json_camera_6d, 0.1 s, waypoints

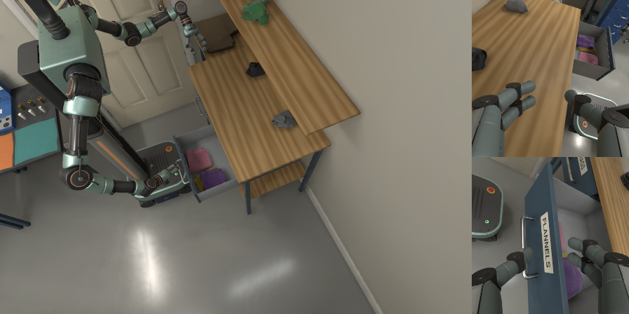R -339 64 1480, 33 -34 88, 71 -52 -47, 46, tips 0 -32 145, 12 32 147, -12 31 147. L -218 -628 1592, 38 87 31, -83 47 -31, 39, tips 0 28 145, 12 -28 146, -12 -27 147. Base. Camera 2148, -6 -44 -90
{"right": {"position": [-0.339, 0.064, 1.480], "rotation": [-0.618, -0.783, -0.072, 0.715, -0.521, -0.467], "gripper": 0.046, "thumb": [0.000, -0.032, 0.145], "index": [0.012, 0.032, 0.147], "middle": [-0.012, 0.031, 0.147]}, "left": {"position": [-0.218, -0.628, 1.592], "rotation": [0.412, 0.137, -0.901, -0.827, 0.471, -0.307], "gripper": 0.039, "thumb": [0.000, 0.028, 0.145], "index": [0.012, -0.028, 0.146], "middle": [-0.012, -0.027, 0.147]}, "base": [0.000, 0.000, 0.000]}

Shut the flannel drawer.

{"right": {"position": [-0.352, 0.064, 1.488], "rotation": [-0.646, -0.763, 0.034, 0.607, -0.540, -0.583], "gripper": 0.046, "thumb": [0.000, -0.031, 0.145], "index": [0.012, 0.032, 0.147], "middle": [-0.012, 0.031, 0.146]}, "left": {"position": [-0.218, -0.628, 1.592], "rotation": [0.404, 0.142, -0.904, -0.830, 0.473, -0.296], "gripper": 0.039, "thumb": [0.000, 0.028, 0.145], "index": [0.012, -0.028, 0.147], "middle": [-0.012, -0.027, 0.147]}, "base": [0.000, 0.000, 0.000]}
